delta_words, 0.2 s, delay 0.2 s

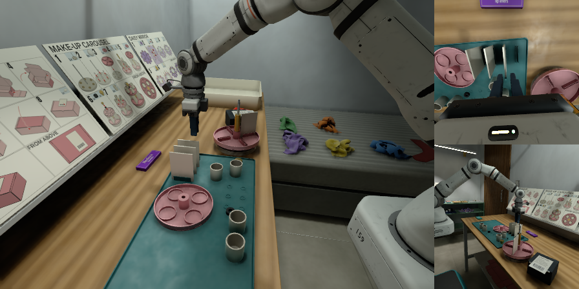R -69 331 671, 1 100 0, 15 0 99, 16. Camera 483, 1 50 87, 100 -2 0

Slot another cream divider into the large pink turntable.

R left 24 down 13 tipaway 0
